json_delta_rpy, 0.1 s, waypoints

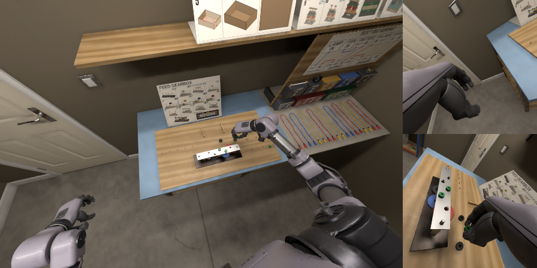R 434 -410 130, 1 0 -100, 71 70 0, 7, tips 15 36 124, 22 60 125, 5 55 125, -12 40 58, -27 38 54. L 441 389 206, 0 0 -100, -100 0 0, 44, tips 15 -18 124, 23 -76 126, 5 -76 125, -13 -76 122, -34 -77 109. Base. Head -29 62. Camera 216 -32 871, 41 -23 -88, -49 -87 0

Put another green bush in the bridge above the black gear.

{"right": {"position": {"x": -8.6, "y": 70.3, "z": 26.9}, "rotation": {"roll": 0.5, "pitch": 0.4, "yaw": 0.0}, "grip": 0.00, "thumb": {"thumb_x": 0.8, "thumb_y": 10.7, "thumb_z": -3.8}, "index": {"index_x": 0.0, "index_y": -5.8, "index_z": -1.7}, "middle": {"middle_x": 0.0, "middle_y": -5.7, "middle_z": -2.6}, "ring": {"ring_x": 0.1, "ring_y": 0.8, "ring_z": -1.2}, "little": {"little_x": -0.1, "little_y": 1.6, "little_z": -2.8}}, "left": {"position": {"x": 0.5, "y": 0.0, "z": -0.2}, "rotation": {"roll": 0.1, "pitch": 0.1, "yaw": 0.2}, "thumb": {"thumb_x": -0.4, "thumb_y": 0.7, "thumb_z": -0.1}, "index": {"index_x": 0.4, "index_y": 0.1, "index_z": 0.0}, "ring": {"ring_x": -0.3, "ring_y": 0.2, "ring_z": 0.0}, "little": {"little_x": -0.4, "little_y": 0.2, "little_z": 0.0}}, "base": {"forward": 0.0, "left": 0.6, "turn_left": 0.0}, "head": {"pan": 0.1, "tilt": -0.1}}
